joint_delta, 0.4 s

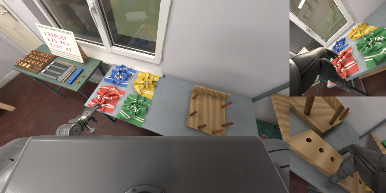R joints -33 26 57 53 89 -49 -80, 80 -640 18, 1 0 -100, 94 -33 1, 81, tips 12 -11 103, 20 88 105, 6 89 105, -8 34 53, -18 34 48. L joints -44 17 18 132 35 -43 -14, 306 297 168, 21 -3 -98, -97 13 -21, 81, tips 13 11 103, 20 -89 104, 5 -90 105, -8 -33 56, -18 -33 50. Torso joints 851. Base. Head 0 62. Camera 114 -1 762, 47 0 -88, 0 -100 0

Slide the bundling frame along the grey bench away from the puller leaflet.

R488496500525495500520500t500500500i500501500m500500501r500500502l501499502 Lt500500500i500500500m500500500r500500500l500500500 B500500500
